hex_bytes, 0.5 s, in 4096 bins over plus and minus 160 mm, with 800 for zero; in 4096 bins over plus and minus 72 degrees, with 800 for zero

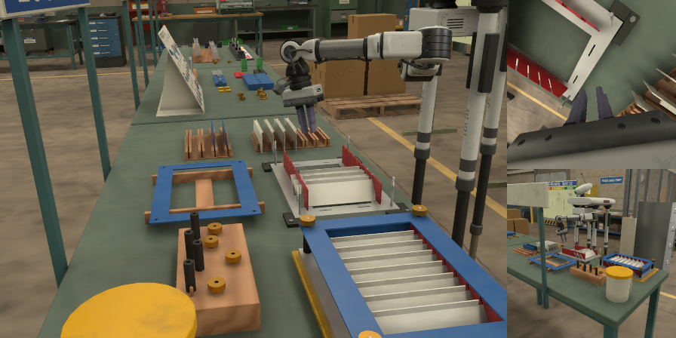R 147 387 1326, 17 97 -14, -77 22 60, 18. Base. Camera 488, -1 36 93, 100 3 0

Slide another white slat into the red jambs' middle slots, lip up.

53FAC176E6FF7C05FED62800800800
